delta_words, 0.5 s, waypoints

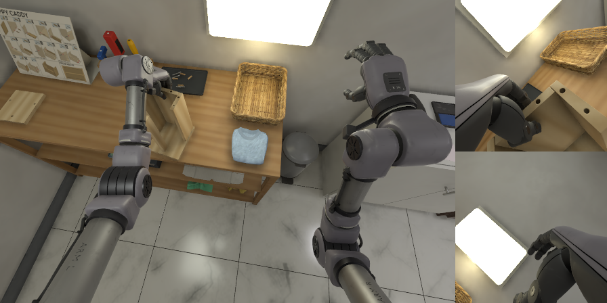R 294 358 362, 4 68 74, -9 -73 68, 68, tips 15 5 124, 24 88 125, 5 89 125, -15 89 122, -37 88 109. L -235 600 509, 0 100 1, -46 1 -89, 8, tips 16 -34 124, 21 -58 126, 5 -57 125, -11 -55 121, -29 -54 108. Base. Head 0 66. Camera 1609, 0 91 41, 100 0 0

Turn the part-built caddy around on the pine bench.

R right 0 open 1t500500500i500500500m500500500r500500500l500500500 L right 23 near 18 cw 22 close 8t504457474i498529485m500512493r500503498l499500500 B500500500
